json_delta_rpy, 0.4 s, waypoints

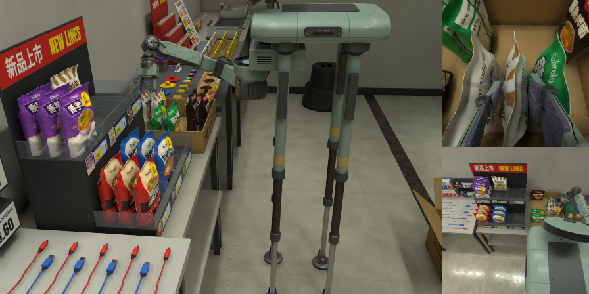R 689 -86 929, 0 59 -81, 100 1 0, 42. Base. Camera 122 1597 1568, 13 -88 -46, -99 -13 -3

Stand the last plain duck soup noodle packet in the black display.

{"arm": {"position": {"x": 0.1, "y": 4.4, "z": 36.4}, "rotation": {"roll": 0.0, "pitch": 0.2, "yaw": -0.5}, "grip": 0.32}, "base": {"forward": 0.0, "left": -0.3, "turn_left": 0.0}}
